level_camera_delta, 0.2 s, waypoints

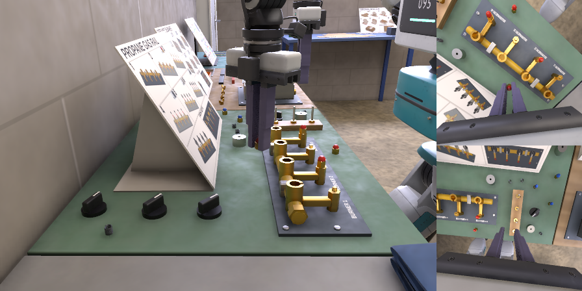R 209 169 869, 0 100 0, 9 0 100, 27. L 69 234 594, -2 100 0, 70 2 -71, 13. Base. Camera 316, -1 37 93, 100 3 0

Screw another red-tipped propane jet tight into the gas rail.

R500500500500500500500 L539499456500465498487 B500500500
